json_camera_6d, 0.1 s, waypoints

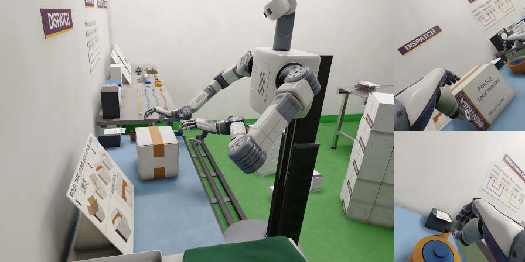R -275 -52 1627, -77 64 6, -63 -74 -25, 25, tips 15 28 124, 21 68 125, 4 68 125, -12 69 122, -28 71 110. L -33 24 1295, -68 63 38, 71 68 15, 88, tips 15 5 124, 21 -98 126, 4 -98 125, -13 -99 122, -28 -98 105. Base. Camera 702, 3 -92 -38
{"right": {"position": [-0.275, -0.052, 1.627], "rotation": [0.112, 0.227, -0.967, -0.629, -0.738, -0.246], "gripper": 0.025, "thumb": [0.015, 0.028, 0.124], "index": [0.021, 0.068, 0.125], "middle": [0.004, 0.068, 0.125], "ring": [-0.012, 0.069, 0.122], "little": [-0.028, 0.071, 0.110]}, "left": {"position": [-0.033, 0.024, 1.295], "rotation": [0.163, -0.370, 0.914, 0.714, 0.684, 0.149], "gripper": 0.088, "thumb": [0.015, 0.005, 0.124], "index": [0.021, -0.098, 0.126], "middle": [0.004, -0.098, 0.125], "ring": [-0.013, -0.099, 0.122], "little": [-0.028, -0.098, 0.105]}, "base": [0.000, 0.000, 0.000]}

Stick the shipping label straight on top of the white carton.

{"right": {"position": [-0.319, -0.041, 1.619], "rotation": [0.177, 0.326, -0.928, -0.605, -0.708, -0.364], "gripper": 0.018, "thumb": [0.015, 0.031, 0.124], "index": [0.021, 0.065, 0.125], "middle": [0.004, 0.066, 0.125], "ring": [-0.012, 0.066, 0.122], "little": [-0.028, 0.068, 0.110]}, "left": {"position": [-0.033, 0.024, 1.296], "rotation": [0.172, -0.370, 0.913, 0.713, 0.687, 0.144], "gripper": 0.088, "thumb": [0.014, 0.004, 0.124], "index": [0.021, -0.098, 0.126], "middle": [0.004, -0.098, 0.125], "ring": [-0.012, -0.099, 0.122], "little": [-0.027, -0.099, 0.106]}, "base": [0.000, 0.000, 0.000]}
